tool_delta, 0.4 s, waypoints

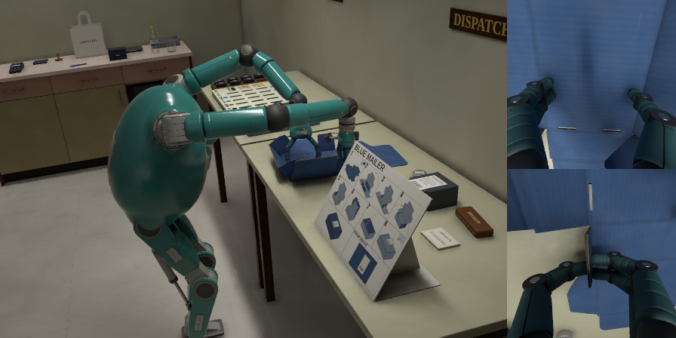R 278 833 1811, -4 100 9, -12 -9 99, 0, tips 0 -9 128, 12 6 130, -12 6 130. L 130 859 1960, 3 99 -11, -99 1 -12, 109, tips 0 64 146, 12 -63 147, -12 -62 147. Base. Camera 879, -4 41 91, 100 9 0

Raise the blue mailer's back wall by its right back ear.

R523503484503499501500t500510493i500491495m500490494 L498503512498500500485t500496501i500500500m500511502 B500500500
